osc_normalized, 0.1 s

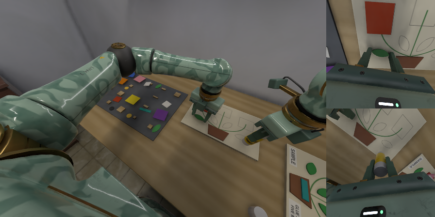R 488 -119 110, 13 6 -99, 77 -64 6, 29. L 544 58 25, 1 0 -100, -20 -98 0, 49. Base. Head 32 49. Camera 206 41 412, 56 35 -75, 52 -85 0

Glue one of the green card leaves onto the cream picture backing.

[0.000, 0.000, 0.000, 0.000, 0.000, 0.000, 0.66, 0.001, 0.004, -0.005, 0.000, 0.000, 0.000, -0.16, 0.000, 0.000, 0.000, 0.000, 0.000]
